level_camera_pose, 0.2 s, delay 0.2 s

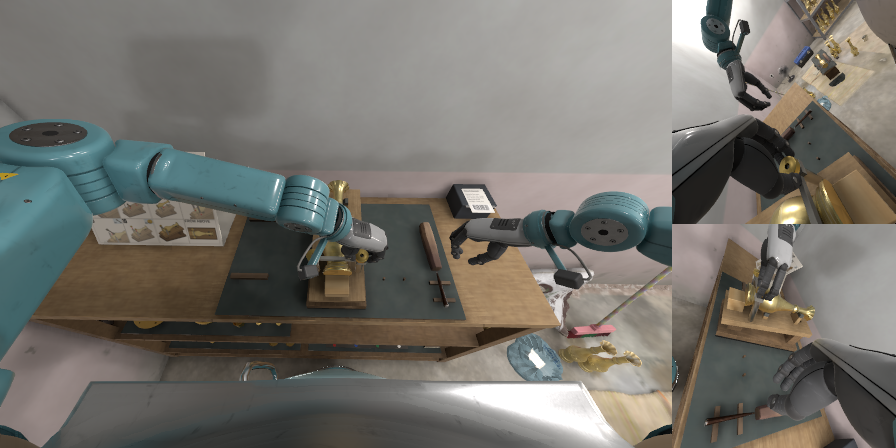R 291 440 252, 0 100 0, -76 0 65, 16, tips 16 31 124, 24 62 125, 7 62 125. L 57 432 247, -1 98 18, -100 1 -8, 22, tips 15 -28 124, 24 -64 125, 6 -65 125. Base. Head 0 52. Camera 642, 0 79 61, 100 0 0
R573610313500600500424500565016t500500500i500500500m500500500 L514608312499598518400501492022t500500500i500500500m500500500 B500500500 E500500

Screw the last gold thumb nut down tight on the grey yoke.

Rt500499500 L514608312500598518412491547007t501483495i498509498m500508497
